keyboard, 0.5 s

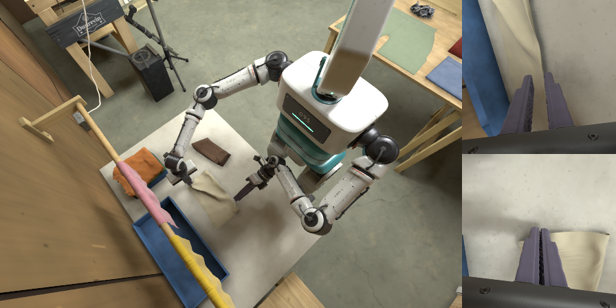R -252 1124 372, 3 100 2, 82 -4 57, 2. L -8 1114 286, -66 61 -43, 52 79 33, 16. Base. Camera 1152, -3 91 42, 100 4 0

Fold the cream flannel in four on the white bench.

R> a6 r1 w5 e1 z10
